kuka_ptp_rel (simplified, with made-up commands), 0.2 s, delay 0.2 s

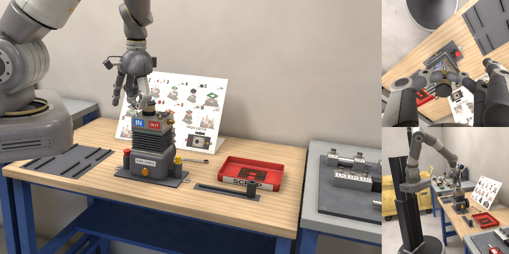R joints 31 35 75 128 -60 60 -40, 396 217 1018, -1 0 -100, -12 99 0, 5, tips 0 -17 158, 30 95 176, 0 12 160, -30 95 176. Torso joints 822. Base. Camera 46 -879 1354, 42 85 -33, 90 -43 4

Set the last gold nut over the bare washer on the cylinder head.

PTP_REL {A1 -0.08, A2 0.08, A3 -0.06, A4 -0.08, A5 -0.07, A6 0.14, A7 -0.31}
GRIP(0.0)
